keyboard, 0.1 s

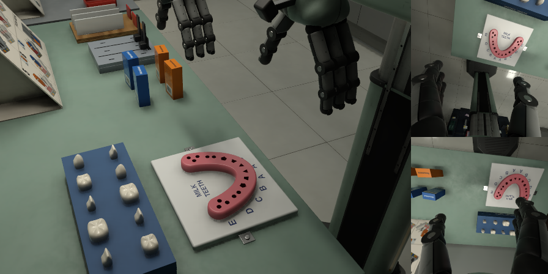R -49 329 751, 0 100 0, 55 0 -83, 126, tips 0 -75 145, 23 74 147, 0 74 147, -23 74 147. L 137 289 520, 0 100 0, -55 0 83, 126, tips 0 76 145, 23 -74 147, 0 -74 147, -23 -74 147. Base. Camera 599, 0 61 79, 100 0 0

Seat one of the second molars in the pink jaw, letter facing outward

L> a1
